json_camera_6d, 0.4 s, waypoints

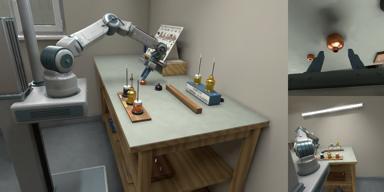R -6 -129 1285, -52 81 28, 11 39 -91, 59. Base. Camera 432, 2 -92 -39
{"arm": {"position": [-0.006, -0.129, 1.285], "rotation": [0.847, 0.443, 0.293, 0.113, 0.389, -0.914], "gripper": 0.059}, "base": [0.000, 0.000, 0.000]}

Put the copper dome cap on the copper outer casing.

{"arm": {"position": [-0.005, -0.100, 1.298], "rotation": [0.848, 0.442, 0.293, 0.113, 0.389, -0.914], "gripper": 0.059}, "base": [0.000, 0.000, 0.000]}
